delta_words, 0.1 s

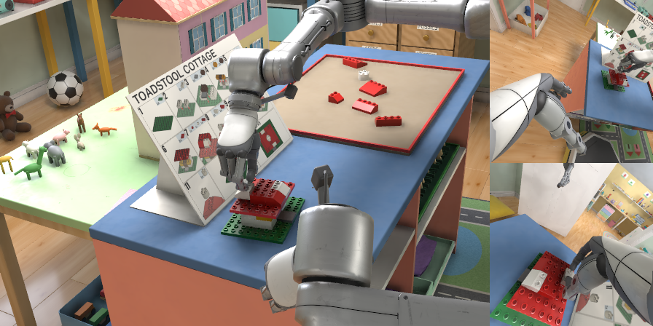R -39 633 1078, 4 100 -4, -39 -2 -92, 8, tips 17 34 122, 19 67 124, 7 48 73, -11 45 65. L 68 540 682, 49 57 66, 84 -50 -19, 104, tips 9 10 133, 25 -112 135, 6 -113 135, -11 -113 131. Base. Camera 716, -3 48 88, 100 7 0

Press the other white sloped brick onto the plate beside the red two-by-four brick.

R left 1 down 1 tipnear 1 cw 1 close 8t499503499i500497499m500500500r500500500 L right 0 B500500500
